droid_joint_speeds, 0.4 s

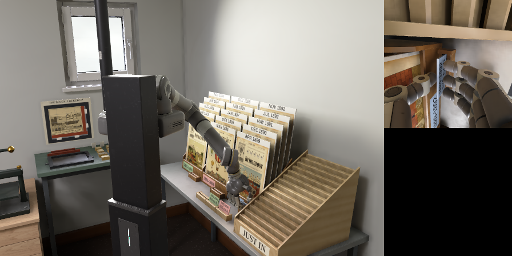R joints -14 110 -49 119 126 82 60, 326 -307 65, 26 -16 -95, -81 50 -31, 11, tips 0 -34 175, 30 1 172, 0 1 172, -30 1 172. Torso joints 991. Base. Camera -1078 -909 820, 82 52 -23, 53 -85 -3

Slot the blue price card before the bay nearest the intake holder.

[-0.03, 0.01, 0.04, 0.07, 0.16, 0.08, -0.11, 0.96, 0.000, 0.013, 0.003, 0.000, 0.003, -0.001, 0.000, 0.003, -0.001, 0.000, 0.003, -0.001, 0.000, 0.000, 0.000, 0.000]
